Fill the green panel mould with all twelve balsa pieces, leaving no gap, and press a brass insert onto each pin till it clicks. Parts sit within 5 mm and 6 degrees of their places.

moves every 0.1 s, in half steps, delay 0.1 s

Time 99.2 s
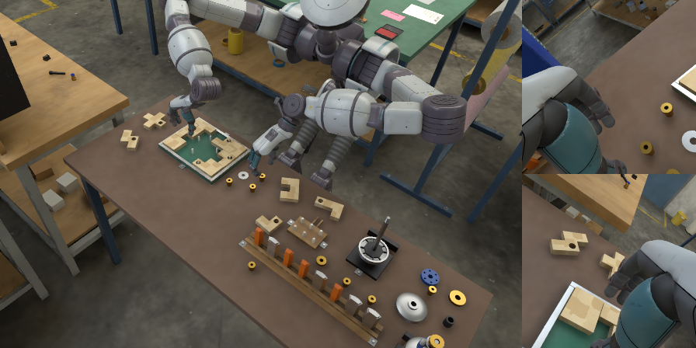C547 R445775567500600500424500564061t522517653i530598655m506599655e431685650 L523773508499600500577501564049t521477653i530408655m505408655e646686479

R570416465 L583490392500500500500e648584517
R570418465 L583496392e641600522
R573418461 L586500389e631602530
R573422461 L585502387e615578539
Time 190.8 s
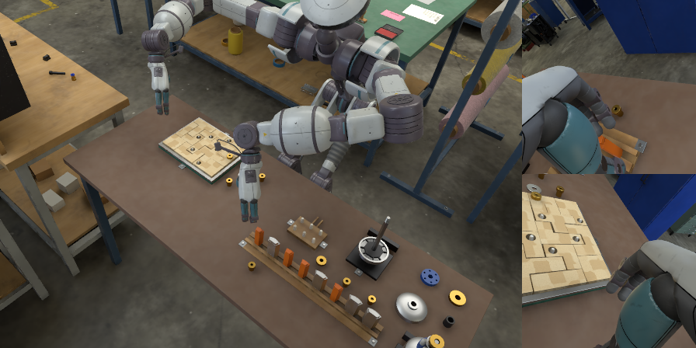C547 R418783606500600500508500400079t521508653i530608655m506607655e452726737 L505776457500600499483501598042t521473653i530411655m505411655e611688478

L519530378e521530489
L515538399e511528491
L511548426
L506554456
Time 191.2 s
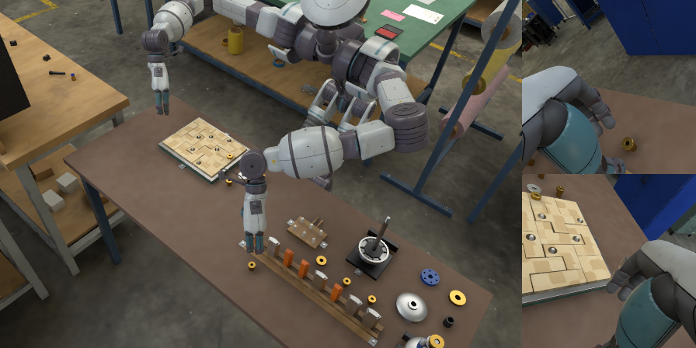C547 R418783606500600500508500400079t521508653i530608655m506607655e452726737 L509782434500600500483500599042t521473653i530411655m505411655e614694476

L501560482
L499554498e490524496
L496540502e488514498
L498522501
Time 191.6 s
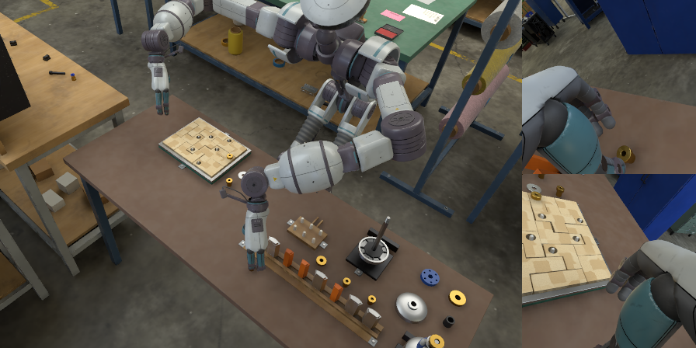C547 R418783606500600500508500400079t521508653i530608655m506607655e452726737 L510793430500600500483500599042t521474653i530411655m505411655e612699475

hold
hold
hold
L499512503t500496500i500504500m500505499
